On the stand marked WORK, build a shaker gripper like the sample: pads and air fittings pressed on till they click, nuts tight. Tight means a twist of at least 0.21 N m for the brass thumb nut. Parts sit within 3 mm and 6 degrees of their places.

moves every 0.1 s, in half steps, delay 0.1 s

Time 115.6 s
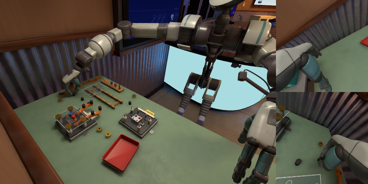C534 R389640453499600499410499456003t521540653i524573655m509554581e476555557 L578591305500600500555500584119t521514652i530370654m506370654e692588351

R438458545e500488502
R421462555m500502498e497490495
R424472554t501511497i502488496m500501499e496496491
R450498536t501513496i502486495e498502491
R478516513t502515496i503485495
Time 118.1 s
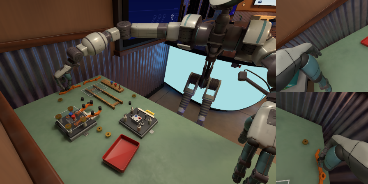C534 R372640466501600501410501456004t522539653i524572655m509556579e475555554 L578591305500600500555500584119t521514652i530370654m506370654e692588351

R500506500t501511497i501491498
R500506500t502513496i502488496
Rt502514496i502486496
Rt502516495i502484494
Rt502518495i503482494
R500502500t503520494i504480493
R500498500
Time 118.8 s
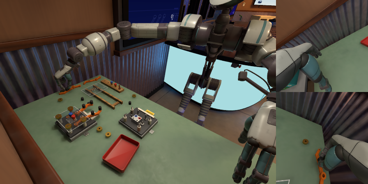C534 R372640466501600501410501456003t522541653i525573655m509556579e475555553 L578591305500600500555500584119t521514652i530370654m506370654e692588351

R500496500
R498496500t502516495i501483494
R500496500t502513496i500486495
Ri501486495
R500498500t502508498i501491497
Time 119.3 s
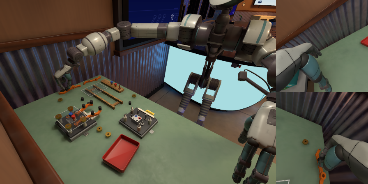C534 R372640466501600501410501456003t522540653i524572655m509556579e476555554 L578591305500600500555500584119t521514652i530370654m506370654e692588351

Rt502509498
Rt501507498i501493498
R500502500t500503499i500498499
R500504500t500501500i500501500
Rt500499500
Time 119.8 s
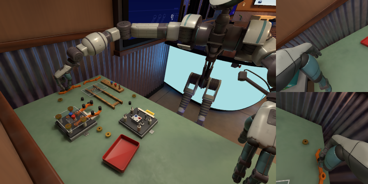C534 R372640466501600501410501456005t522539653i524574655m509556579e475555554 L578591305500600500555500584119t521514652i530370654m506370654e692588351

R500498500
R500484500t500499500i500501500
R502468499t500497500i499503500
R514450491t500494500i499508500m500499503
R534444479m500498505
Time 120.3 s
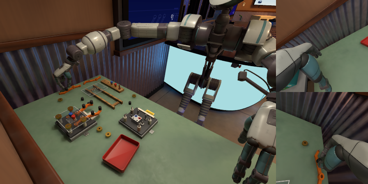C534 R372635466501600500410501456009t521537653i523576655m509556579e476554554 L578591305500600500555500584119t521514652i530370654m506370654e692588351

R564460458t500498500m500499509
R591482437500498500500m500501506e506488518
R605494430m500500504e504490511
R605498430500500500500m500500503e501494504
R596508434500500500500m500500503
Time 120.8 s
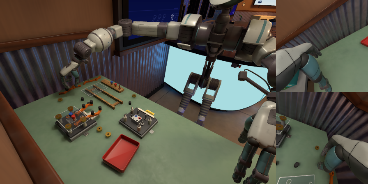C534 R396628450500600500410500456015t521533653i523583655m509554588e477551560 L578591305500600500555500584119t521514652i530370654m506370654e692588351

R581518443m500500503
R551526465m500500503
R524534485
R507524497498500500500
hold
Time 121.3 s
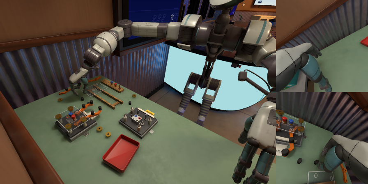C534 R408634441500600500410500455015t521533653i523583655m509554592e476553557 L578591305500600500555500584119t521514652i530370654m506370654e692588351

hold
R500500500
hold
hold
R500510500
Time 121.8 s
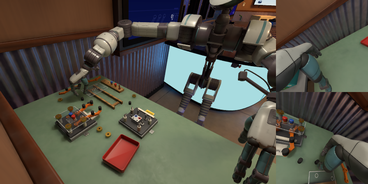C534 R408634441500600499411499455015t521533653i523583655m509554592e476553558 L578591305500600500555500584119t521514652i530370654m506370654e692588351

R500520500
R500532500
R500538500
R500534500
R500522500
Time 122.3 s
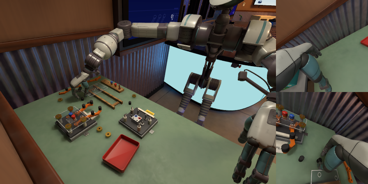C534 R408641441500600499411499455015t521533653i523583655m509554592e476554556 L578591305500600500555500584119t521514652i530370654m506370654e692588351

R500510500
hold
hold
Rt500502500i500496500
Rt500505500i501493500
Rt500505500i501493500
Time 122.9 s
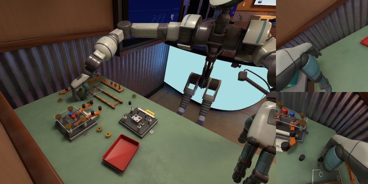C534 R408643441500600499411499455013t521534653i523581655m509554592e476555556 L578591305500600500555500584119t521514652i530370654m506370654e692588351

Rt500505500i501493500
Rt500505500i501493500
Rt500502500
Rt500507498i501492497m500500499
Rt501515495i502485494m500500496
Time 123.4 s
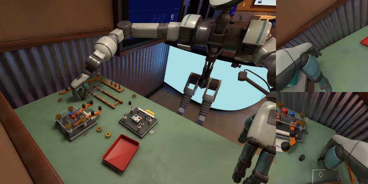C534 R408643441500600499411499455005t521538654i524573656m509554592e476555556 L578591305500600500555500584119t521514652i530370654m506370654e692588351

Rt502521493i503481492
Rm500500496
Rt503520494i503480493m500500496
Rm500500496
Rm500500496
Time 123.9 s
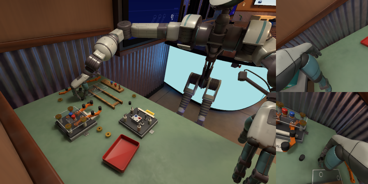C534 R408643441500600499411499455002t520540653i524572655m509555586e476555556 L578591305500600500555500584119t521514652i530370654m506370654e692588351

R500498500
R500482500t504521494m500500496
R493466503
R462454512e500484502
R426454526m500501498
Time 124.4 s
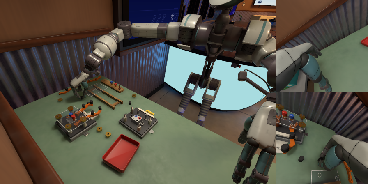C534 R407638442499600499411499455002t521540653i524572655m509555581e476553557 L578591305500600500555500584119t521514652i530370654m506370654e692588351

R398460533
R384474538
R378482539
R380484539e485498449
R391494534
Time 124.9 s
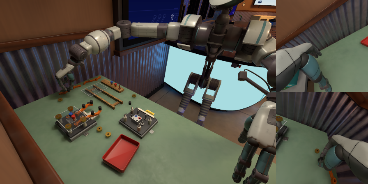C534 R378630452501600499411500455003t521540653i524572655m509556579e474553548 L578591305500600500555500584119t521514652i530370654m506370654e692588351

R409508528501500502500
R446530518
R480536506
R498524501
hold
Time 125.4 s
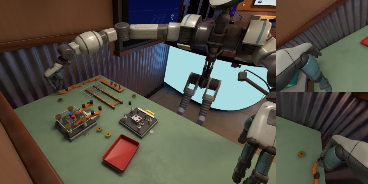C534 R362634456501600500411501455003t521540653i524572655m509556579e472556539 L578591305500600500555500584119t521514652i530370654m506370654e692588351

R502500500
hold
hold
hold
R501504502498500500500
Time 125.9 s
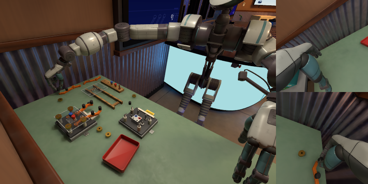C534 R363635456500600500411500455003t521540653i524572655m509556579e472556539 L578591305500600500555500584119t521514652i530370654m506370654e692588351

R503506503496500499500
R501506502t505520493
R500506500
R500506500
R500506500
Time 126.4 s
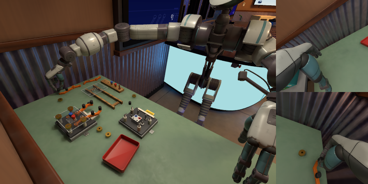C534 R363636457500600498411499455003t522540653i524572655m509556579e473557540 L578591305500600500555500584119t521514652i530370654m506370654e692588351

R500506500
R500508500
R500510500
R500512500
R500512500
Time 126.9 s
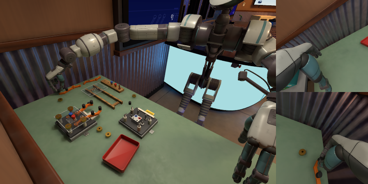C534 R363638457500600498411500455003t523540653i524572655m509556579e473558540 L578591305500600500555500584119t521514652i530370654m506370654e692588351

R500512500
R500510500
R500506500
R500506498
R500506498
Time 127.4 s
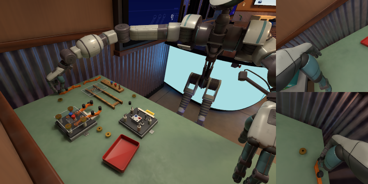C534 R363640457500600498411499455003t523540653i524572655m509556579e473559539 L578591305500600500555500584119t521514652i530370654m506370654e692588351

hold
Rt502520494
R500502500
R500498500
R500496498
R500494498
hold
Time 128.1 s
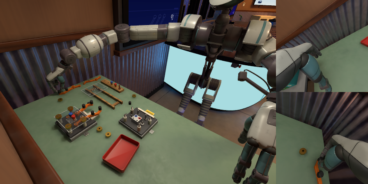C534 R363640457500600498411499455003t522540653i524572655m509556579e473558539 L578591305500600500555500584119t521514652i530370654m506370654e692588351

hold
hold
hold
R500502500t501510497i502490497
R500504500t500501500i500499500
Rt500499500i500501500
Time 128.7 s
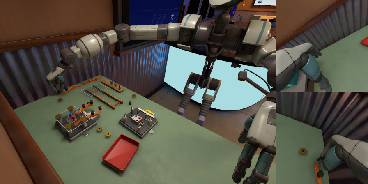C534 R363640457500600498411499455004t522539653i524573656m509556579e473558539 L578591305500600500555500584119t521514652i530370654m506370654e692588351

R500498500
R500484500t500500499i500501500
R502470500t500499500
R514452495500506500500t500496500i499505500m500500501
R532446487500512500500t500492500i499510499m500501504e500470525
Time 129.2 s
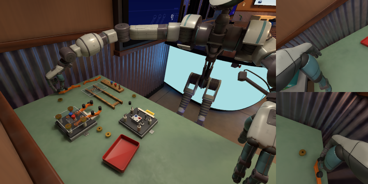C534 R364634456500600498410499457008t522537653i524575656m509556579e473556542 L578591305500600500555500584119t521514652i530370654m506370654e692588351

R565458470500518500500t500495500i499508499m500500506e504470534
R595478457502524499500t500499500m500496507e507480532
R609492450502526499500t500502500i500501500m500498508e505492524
R611496448502524499500i500499500e503494513
R611502448502524499500m499502504e501496502
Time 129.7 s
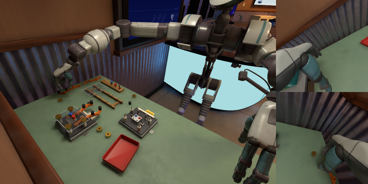C534 R385628447499600498403499474015t522533653i523583655m509553589e474551549 L578591305500600500555500584119t521514652i530370654m506370654e692588351

R609496446500524498500m499501503e498496489
R611500448502524499500e495498476
R609502450502526499500e493500468
R597514453503524497500e492504457
R579526461503520497500e492508457
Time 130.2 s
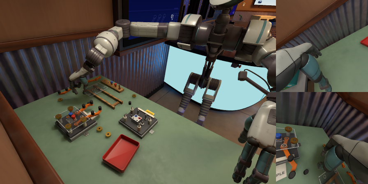C534 R416628432499600498400499499014t522533653i523582655m508554593e473551544 L578591305500600500555500584119t521514652i530370654m506370654e692588351

R549532475502512499500e494508464
R523534489502508499500
R507518497
hold
hold
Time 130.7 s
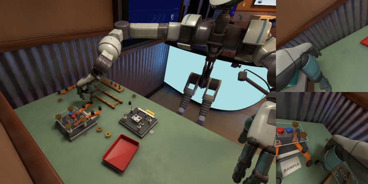C534 R423634429499600499400499506014t522533653i523582655m508554593e472553539 L578591305500600500555500584119t521514652i530370654m506370654e692588351

hold
hold
hold
R500510498
R500522498
R502534500
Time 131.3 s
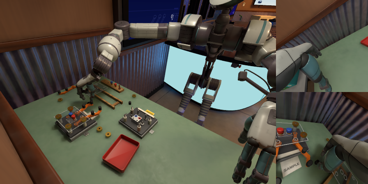C534 R423635429500600499400500506014t522533653i523582655m508554593e472554538 L578591305500600500555500584119t521514652i530370654m506370654e692588351

R502538500
R500532500
R500520500
R500510500
hold
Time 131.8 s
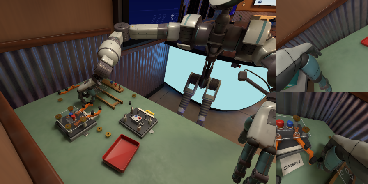C534 R423643429500600499400500506014t522533653i523582655m508554593e472556537 L578591305500600500555500584119t521514652i530370654m506370654e692588351

hold
Rt500502500i500499500
Rt500505500i501496500
hold
Rt500504500i500495500
Rt500504500i500496500
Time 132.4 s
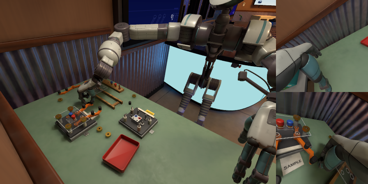C534 R423643429500600499400500506008t522538653i524578655m508554593e472556537 L578591305500600500555500584119t521514652i530370654m506370654e692588351

Rt500504500i500496500
Rt500504500i501495500
Rt500503499i501497499
Rt501510497i502490497m500500497
Rt501518494i502483494m501499496
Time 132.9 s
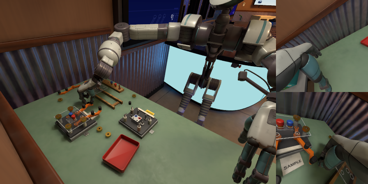C534 R423643429500600499400500506003t522541653i524575655m508555592e472556537 L578591305500600500555500584119t521514652i530370654m506370654e692588351

Rt502519493i503482493
Rt502519493i503481493m500500496
Rt503519494m500500496
Rm500500496
Rm500500496
